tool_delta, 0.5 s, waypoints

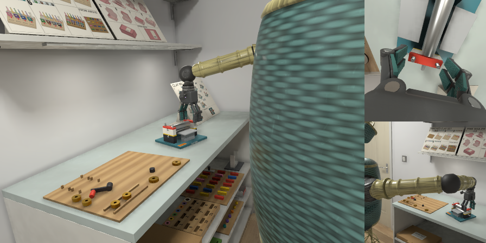R 20 298 1240, -1 100 -1, -70 0 72, 86. Base. Camera 395, -2 24 97, 100 7 0

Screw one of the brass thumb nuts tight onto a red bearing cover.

R543489476501499490497 B500500500
